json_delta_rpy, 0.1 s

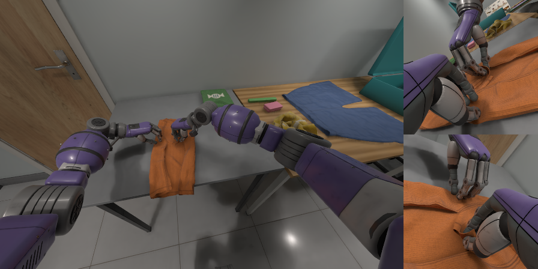R 598 2 806, 1 10 -99, 64 76 9, 0, tips 16 43 122, 21 57 124, 4 57 124, -13 54 122. L 615 109 804, 6 -43 -90, -23 87 -44, 10, tips 15 -34 124, 21 -59 125, 4 -60 125, -12 -60 122. Base. Head -11 47. Camera 174 -16 1283, 67 -14 -73, -20 -98 0

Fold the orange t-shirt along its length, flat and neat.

{"right": {"position": {"x": 0.0, "y": -0.1, "z": 1.0}}, "left": {"grip": 0.12}}
